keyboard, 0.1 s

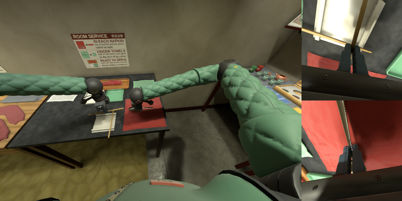R -82 583 484, -4 94 35, 11 35 -93, 6. L -296 542 420, 0 100 0, -24 0 97, 6. Base. Head -7 46. Camera 1433, 1 72 69, 100 -1 0

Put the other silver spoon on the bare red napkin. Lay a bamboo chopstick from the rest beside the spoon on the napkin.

R> d1 f5 s9 L> e2 x2
